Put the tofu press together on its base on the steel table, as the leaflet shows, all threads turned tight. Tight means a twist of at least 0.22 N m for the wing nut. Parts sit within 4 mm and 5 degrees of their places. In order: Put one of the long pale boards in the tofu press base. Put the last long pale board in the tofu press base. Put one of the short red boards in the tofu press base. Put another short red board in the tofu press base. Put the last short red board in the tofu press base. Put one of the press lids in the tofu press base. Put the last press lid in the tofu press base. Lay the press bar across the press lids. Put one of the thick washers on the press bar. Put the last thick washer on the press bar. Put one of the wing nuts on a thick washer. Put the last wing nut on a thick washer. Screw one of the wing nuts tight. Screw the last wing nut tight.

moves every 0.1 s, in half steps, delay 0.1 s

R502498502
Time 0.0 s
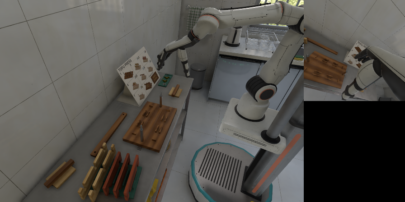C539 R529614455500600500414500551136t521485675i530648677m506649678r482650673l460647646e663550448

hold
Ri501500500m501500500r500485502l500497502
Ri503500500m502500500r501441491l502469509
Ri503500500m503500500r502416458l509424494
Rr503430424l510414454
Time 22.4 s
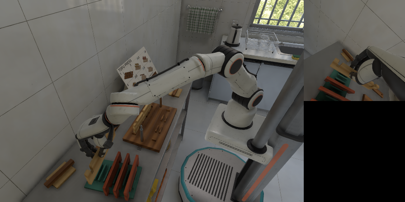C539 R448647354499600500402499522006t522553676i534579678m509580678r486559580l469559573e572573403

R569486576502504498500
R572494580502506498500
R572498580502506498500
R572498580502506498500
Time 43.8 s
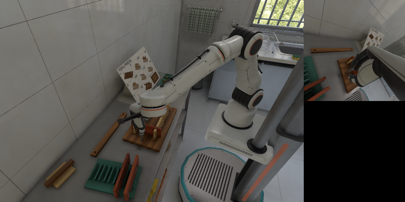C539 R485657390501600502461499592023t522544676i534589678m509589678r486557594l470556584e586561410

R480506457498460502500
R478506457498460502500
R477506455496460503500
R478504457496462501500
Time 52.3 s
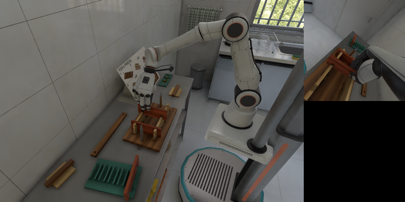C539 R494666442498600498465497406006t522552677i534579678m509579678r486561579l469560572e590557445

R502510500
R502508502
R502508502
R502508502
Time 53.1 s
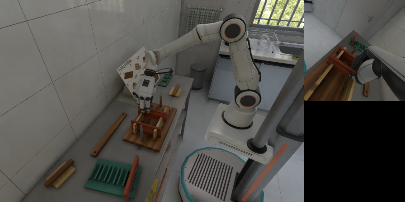C539 R494671442498600498465498406006t522552677i534579678m509579678r486561579l469560572e588558446

R502508502
R502508500
R504508499
R504510499
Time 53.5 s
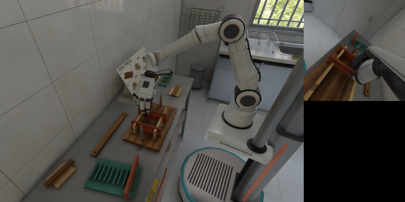C539 R494673442498600498465497406006t522552677i534579678m509579678r486561579l469560572e587558446

R502510502
R502508502i497485494m498481490
R502506502
R502508500
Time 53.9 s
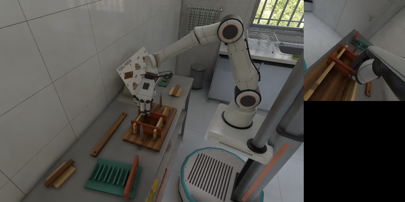C539 R494675442498600498465498406006t522552677i534579678m509579678r486561579l469560572e586559447

R502508500
R502508500
R502508502
R504506501
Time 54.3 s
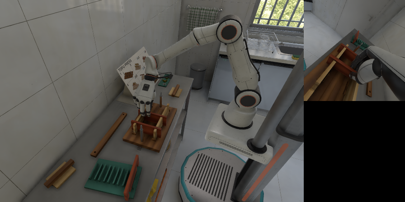C539 R494678442498600498465497406006t522552677i534579678m508579678r486561579l469560572e585559447

R502498500
R502498500
hold
hold
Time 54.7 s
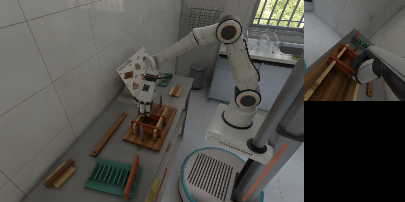C539 R494678442498600498465498406006t522552677i534579678m508579678r486561579l469560572e585560447

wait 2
Rt502530488i497486495m499482491
Rt500515495i499493498m500491496
Rt500499500i500500499m501500500
R502498502i500501500m500501500
Rt500499500i500502500m500502500
Rt500499500i500502500m499502500
Rt500497500i500503500m500503500
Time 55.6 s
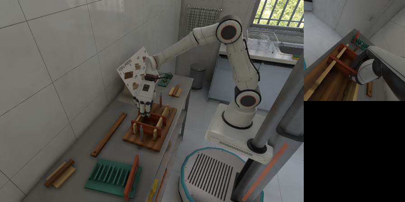C539 R494678442498600498465497406011t521549677i534582678m508581678r486561579l469560572e585560447

Rt500495500i500505500m500506500r500499502l500499502
Rt500497500r500497509l501497507
Rm501503500r500498506l501498505
Rr500498509l501498508
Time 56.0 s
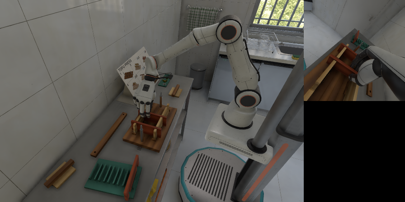C539 R494678442498600498465497406020t521545677i534586678m508587678r486559585l469557577e585560447

Rr500498507l501499506
Rl501499506
Rl500500502
Rr500500501l500500501
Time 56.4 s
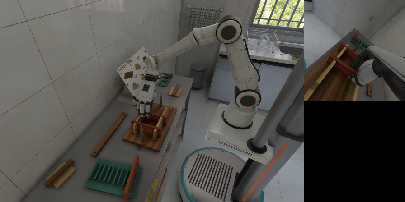C539 R494678442498600498465497406020t521545677i534587678m509587678r486557593l470556584e585560447

hold
R504484501
R504464501
R501438496
R500416488500504500500
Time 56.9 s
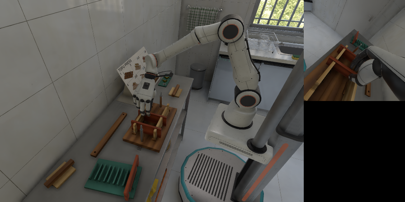C539 R495673442497600498465497406020t521545677i534587678m509587678r486557593l470556584e587559447

R496414470500514498500t500499500i500502500m500502500
R492428449500526498500
R491454432500532500500
R492478424500534500500
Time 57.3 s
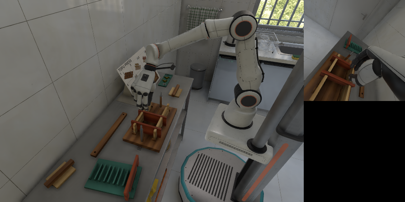C539 R493657434498600499452498412023t521545677i534588678m509589678r486557593l470556584e596554442

R489494423500536500500
R487498421500538502500
R490498425500536502500
R491500422500536502500
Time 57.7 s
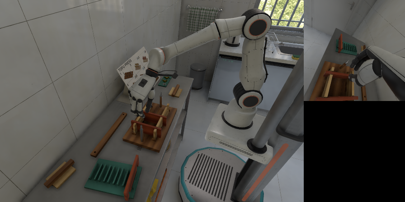C539 R490655417499600500430499428023t521544677i534589678m509589678r486557593l470556584e604551436

R490500427500536502500
R491500429500534502500
R491498430498532502500
R492498438498528502500
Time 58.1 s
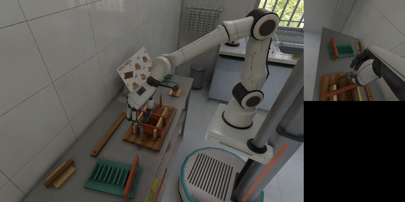C539 R488655401500600500414500449023t521544677i534589678m509589678r486557593l470556584e608550432

R493498444500526502500
R492498447500526502500
R492498445500526502500
R494498446500524502500
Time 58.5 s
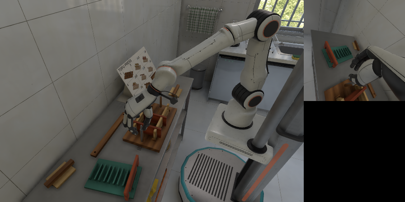C539 R485655389500600500405500468023t521544677i534589678m509589678r486557593l470556584e608550429

R493498444500526502500
R491500441500528500500
R490500437500530500500
R489500433500532502500
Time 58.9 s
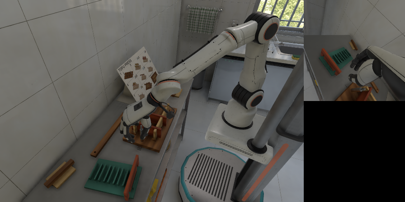C539 R483655376500600500401500488023t521544677i534589678m509589678r486557593l470556584e604552424

R489502429500534502500
R489518429500534500500
R490538439500530500500
R494556458500520502500
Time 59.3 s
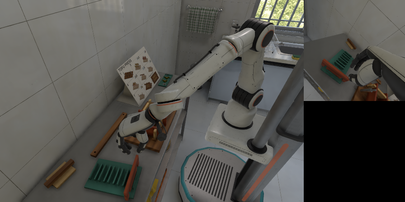C539 R481658360500600500401500513023t521544677i534589678m509589678r486557593l470556584e597555415

R498560478498510502500
R500552492498506500500
R502538498
R502518500
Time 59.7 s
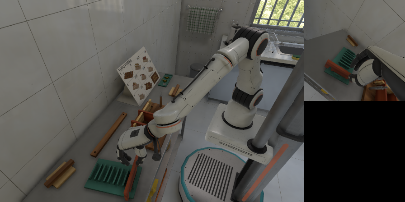C539 R480670356500600500402500522023t521544677i534589678m509589678r486557593l470556584e590560408

R502504502
hold
hold
R498516502
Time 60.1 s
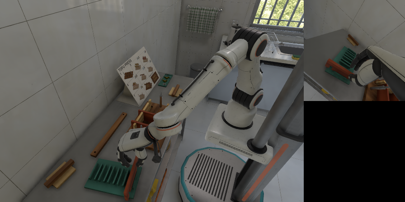C539 R480672355500600500402500521023t521544677i534589678m509589678r486557593l470556584e589561407

R497534505
R499544504
R500536502
R502520502
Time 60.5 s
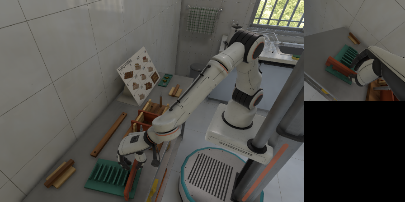C539 R479679356500600500402500521023t521544677i534589678m509589678r486557593l470556584e586562406

hold
hold
Rt500504500i500497500m500497500
Rt500506500i500495500m500494500
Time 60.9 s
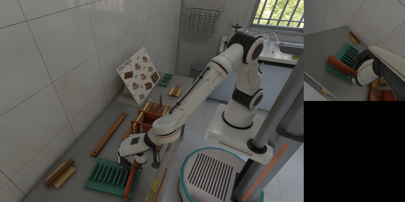C539 R479681356500600500402500521023t521545677i534589678m509589678r486557593l470556584e585563405

Rt500506500i500495500
Rt500506500i500495500m500494500
Rt500505500i500495500m500494500
Rt500501500i500495500m500498500
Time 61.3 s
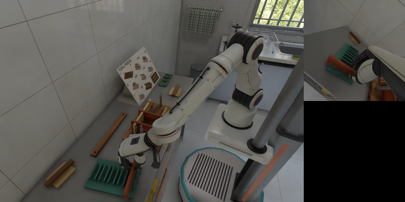C539 R479681356500600500402500521010t521551677i534583678m509582679r486557593l470556584e585563405

Rt500503499i499499500m500498499
R500500502t501516495i498495498m499493497r500500498l501500498
Rt503529489i497489495m499487494r500500496l501500496
Rt504536485i497484493m499483491r500500496
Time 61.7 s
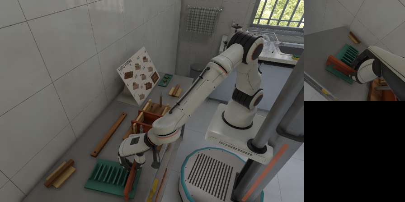C539 R479681356500600500402500521007t521552677i533581678m509581679r486557592l470556583e585563405

Rr500500496l501501496
Ri497483493m498483491r500500496l501501496
Ri497484494r500500496
Rr499501496l500501497
